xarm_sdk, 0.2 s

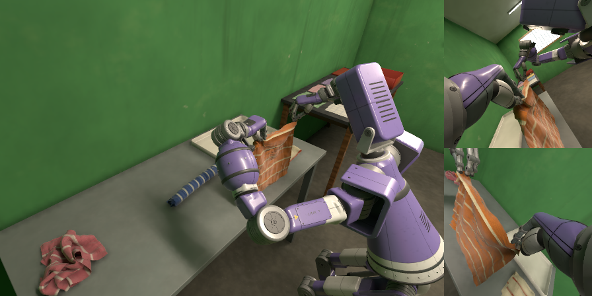R 439 -91 1173, 20 10 -98, 87 44 22, 0, tips 15 52 120, 25 54 125, 4 56 126, -12 49 122. L 436 184 1199, 0 -60 -80, 0 80 -60, 0, tips 12 -41 124, 21 -47 125, 4 -49 126, -13 -47 122. Base. Camera 18 922 1702, 53 -64 -56, -75 -66 5
right.set_servo_cartesian([438.5, -90.9, 1173.3, 167.2, -0.2, 116.7])
right.set_gripper_position(0)
right.move_thumb(14.9, 51.8, 119.9)
right.move_index(25.1, 54.0, 125.4)
right.move_middle(4.0, 55.9, 126.1)
right.move_ring(-12.5, 48.9, 121.5)
left.set_servo_cartesian([435.8, 184.0, 1198.6, -142.8, -0.1, -179.7])
left.set_gripper_position(0)
left.move_thumb(12.4, -41.2, 124.3)
left.move_index(21.1, -47.0, 124.5)
left.move_middle(3.9, -49.2, 125.6)
left.move_ring(-12.9, -46.6, 121.8)
base.move(0.0, 0.0, 0.0)

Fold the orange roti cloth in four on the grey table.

right.set_servo_cartesian([442.0, -90.4, 1160.3, 167.7, 0.0, 115.7])
right.move_thumb(18.7, 69.4, 109.1)
right.move_index(19.8, 37.5, 117.4)
right.move_middle(4.9, 44.4, 120.1)
right.move_ring(-12.5, 48.8, 121.6)
left.set_servo_cartesian([440.1, 184.2, 1186.4, -144.2, 0.0, -179.7])
left.set_gripper_position(3)
left.move_thumb(19.4, -73.8, 107.4)
left.move_index(18.3, -30.0, 116.3)
left.move_middle(5.0, -38.9, 120.3)
left.move_ring(-12.9, -46.5, 121.8)
base.move(0.0, 0.2, 0.0)
